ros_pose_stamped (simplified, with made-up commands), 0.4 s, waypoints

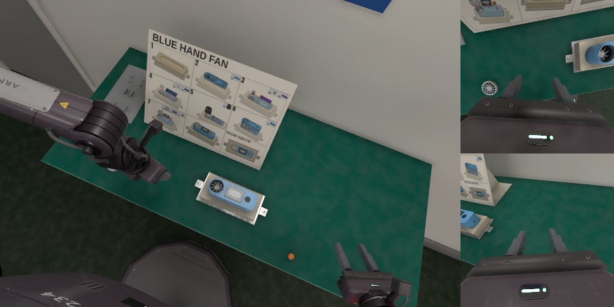R 376 -397 118, 77 28 -57, 34 -94 -1, 49. L 379 147 104, 22 -7 -97, -27 -96 0, 64. Base. Camera 227 -87 776, 38 9 -92, 38 -92 6
right_pose: {position: {x: 0.3756, y: -0.3966, z: 0.1181}, orientation: {x: -0.874, y: -0.151, z: -0.455, w: 0.082}}
right_gripper: {position: 0.0489}
left_pose: {position: {x: 0.3785, y: 0.1471, z: 0.1037}, orientation: {x: 0.984, y: -0.137, z: 0.114, w: 0.017}}
left_gripper: {position: 0.0642}
base: {forward: 0.0000, left: 0.0000, turn_left: 0.000}

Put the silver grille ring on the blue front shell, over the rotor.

right_pose: {position: {x: 0.3756, y: -0.3960, z: 0.1186}, orientation: {x: -0.874, y: -0.151, z: -0.455, w: 0.081}}
left_pose: {position: {x: 0.3625, y: 0.3026, z: 0.0569}, orientation: {x: 0.972, y: -0.234, z: 0.009, w: 0.000}}
